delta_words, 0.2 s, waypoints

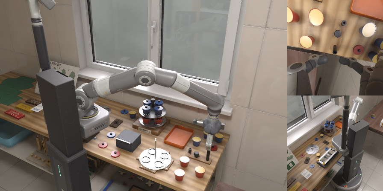R 368 973 1211, 0 100 0, 33 0 94, 30, tips 0 -32 159, 30 124 158, 0 21 158, -30 124 158. Base. Camera 1098, 0 48 88, 100 0 0

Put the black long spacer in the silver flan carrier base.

R up 1 tipaway 0 open 1t500504499i500501499m500505502r500501499
